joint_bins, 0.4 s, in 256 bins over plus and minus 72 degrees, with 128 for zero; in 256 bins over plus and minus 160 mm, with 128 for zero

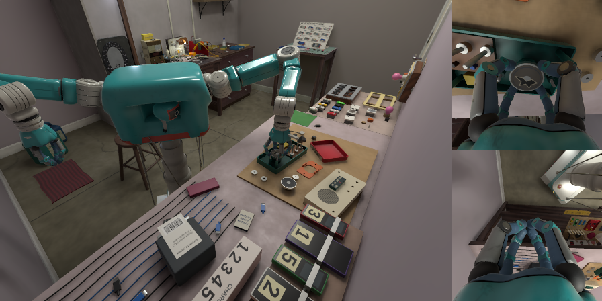R joints 105 90 -84 124 113 -88 -33, 369 -318 177, 0 0 -100, 3 100 0, 5, tips 0 -9 124, 9 0 124, 0 9 123, -9 0 123. L joints 63 109 -71 123 -81 71 22, 336 466 51, 0 0 -100, 99 -14 0, 49, tips 0 31 123, 31 0 122, 0 -32 123, -31 0 122. Torso joints 338. Base. Camera 984 138 598, -79 13 -60, 18 98 -2

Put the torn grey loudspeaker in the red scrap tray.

128 128 128 128 128 128 128 8 128 128 128 128 128 128 128 128 128 128 128 128 134 132 135 127 137 139 125 70 128 128 128 128 128 128 128 128 128 128 128 128 128 128 128 128
